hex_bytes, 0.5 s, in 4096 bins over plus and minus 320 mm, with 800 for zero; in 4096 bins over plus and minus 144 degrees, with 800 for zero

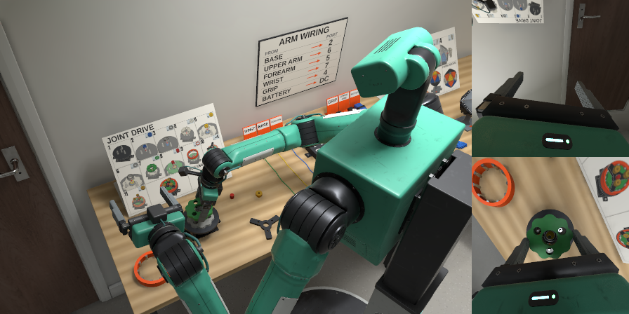R -113 1086 900, -29 96 -3, -16 -1 99, 90. L -217 732 628, -54 7 84, -84 -19 -52, 110. Base. Camera 1996, 0 69 72, 100 -1 0

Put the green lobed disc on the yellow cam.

7EB7FF84A8018007FD446800800800800800800000800800800
